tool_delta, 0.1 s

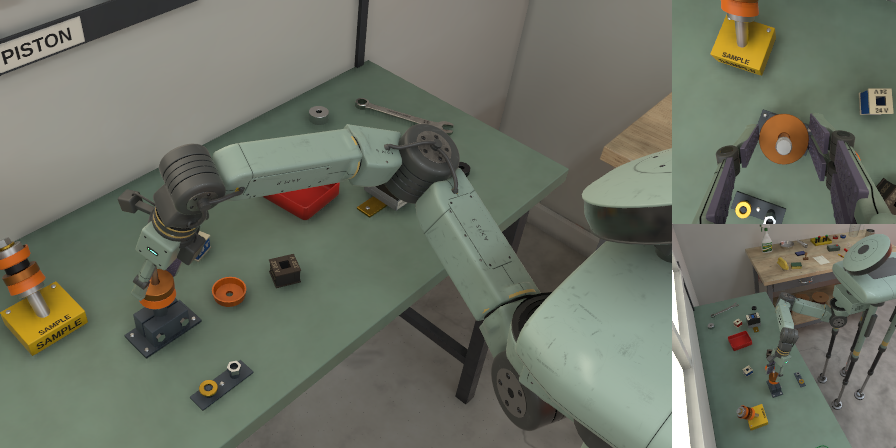R -239 849 774, -34 93 17, 44 0 90, 55. Base. Camera 978, 3 69 73, 100 -4 0

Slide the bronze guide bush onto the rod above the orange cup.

R499500502500500500512 B500500500
